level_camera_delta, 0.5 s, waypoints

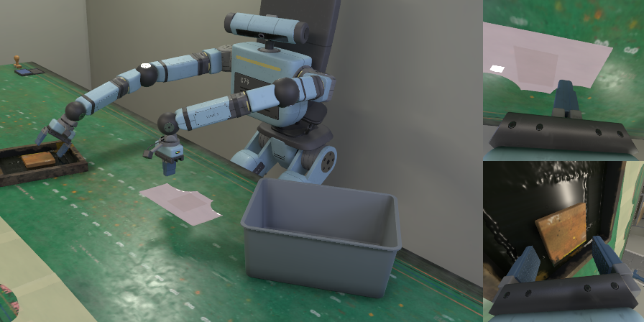R -714 843 1970, -55 77 -33, -65 -64 -40, 90. L -211 795 1694, 0 100 0, -68 0 73, 0. Camera 896, 2 40 92, 100 -5 0

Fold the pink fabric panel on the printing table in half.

R512476508503500494500 L501499500
